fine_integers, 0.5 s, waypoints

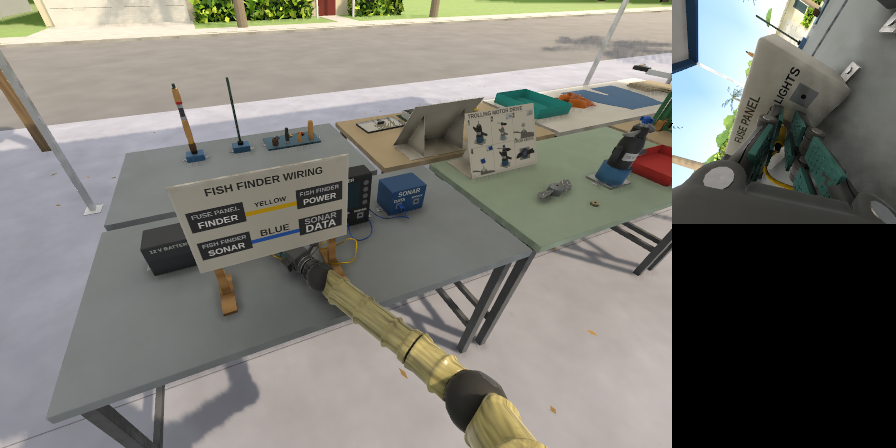R 782 494 50, 45 89 -5, 14 -13 -98, 14. Base. Head 21 39. Camera 130 30 753, 73 28 -63, 36 -93 0
78234,49376,4981,-16282,2309,-5052,1377,0,0,0,3670,6807

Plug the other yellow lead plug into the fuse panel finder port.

78869,49963,5068,-16261,2347,-5090,41,5,0,6,3646,6805
